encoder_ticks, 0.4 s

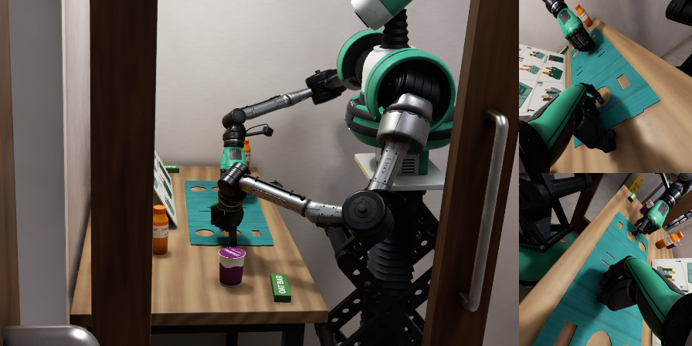R joints 34 65 -52 104 95 -64 -71, 377 -235 19, 2 -8 -100, -7 99 -8, 14, tips 15 32 124, 21 61 125, 4 62 125, -12 62 122, -28 64 109. L joints 22 33 -36 102 67 -72 -52, 397 79 5, -1 -1 -100, -8 100 -1, 38, tips 15 -10 114, 15 -83 115, 6 -43 74, -10 -40 66, -21 -39 60. Torso joints 298. Base. Camera 466 1771 699, -7 -95 -29, -100 6 6
2433,2790,1461,3235,3125,1325,1240,14,15,32,124,21,61,125,4,62,125,-12,62,122,-28,64,109,2300,2427,1641,3208,2806,1224,1458,38,15,-10,114,15,-83,115,6,-43,74,-10,-40,66,-21,-39,60,298,0,0,2048

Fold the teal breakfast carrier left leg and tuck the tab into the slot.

2429,2781,1453,3225,3111,1332,1238,23,15,32,124,21,79,128,4,61,126,-12,62,122,-27,64,109,2302,2422,1638,3196,2805,1228,1451,38,15,-11,113,15,-82,114,6,-44,74,-10,-40,66,-21,-39,59,297,0,0,2048
